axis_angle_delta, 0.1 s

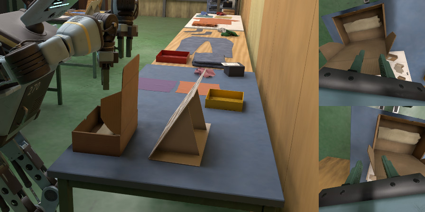R 452 -196 285, 0 -1 -100, -37 93 -1, 50. L 460 58 337, 2 -15 -99, 43 90 -12, 37. Base. Camera 813 -1401 662, -13 93 -34, 99 15 3

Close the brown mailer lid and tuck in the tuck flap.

right position: 0.0 -1.5 0.0; rotation: 0.00 -0.01 1.00 7.0
left position: 0.0 -0.6 0.8; rotation: -0.26 -0.11 -0.96 7.6
base: 0.0 0.0 0.0
